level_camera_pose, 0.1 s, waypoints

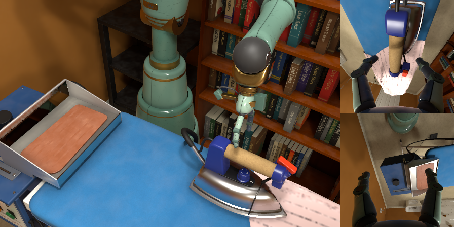R -286 403 920, 0 100 0, 81 0 -59, 83, tips 0 -50 96, 0 49 97. L 154 521 496, 2 97 -25, 53 20 82, 60, tips 0 35 97, 0 -35 97. Camera 700, 0 68 73, 100 -1 0
R428601480500600500581500441083t500500500i500500500 L539630374502597475553520582060t500500500i500500500

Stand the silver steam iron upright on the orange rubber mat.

L539635373502597476553520583052t500495500i500504500
